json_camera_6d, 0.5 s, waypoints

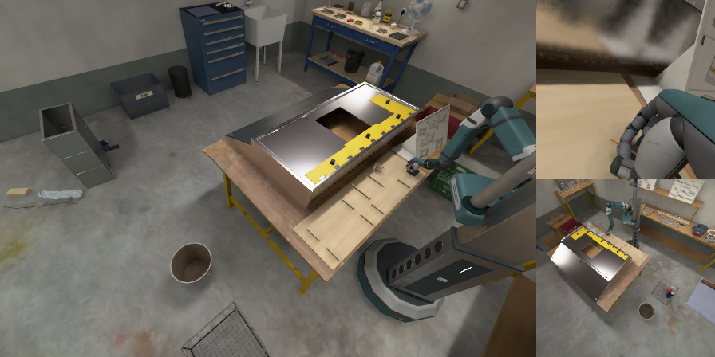R 920 -59 1481, -32 56 76, 16 -76 63, 0, tips 18 38 105, 19 51 107, 7 44 69. Base. Camera 1087, 5 -63 -77
{"arm": {"position": [0.920, -0.059, 1.481], "rotation": [-0.933, -0.326, -0.152, 0.162, -0.759, 0.631], "gripper": 0.000, "thumb": [0.018, 0.038, 0.105], "index": [0.019, 0.051, 0.107], "middle": [0.007, 0.044, 0.069]}, "base": [0.000, 0.000, 0.000]}

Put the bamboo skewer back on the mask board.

{"arm": {"position": [0.920, -0.059, 1.482], "rotation": [-0.933, -0.326, -0.152, 0.162, -0.758, 0.631], "gripper": 0.005, "thumb": [0.018, 0.030, 0.106], "index": [0.018, 0.062, 0.108], "middle": [0.007, 0.044, 0.071]}, "base": [0.000, 0.000, 0.000]}
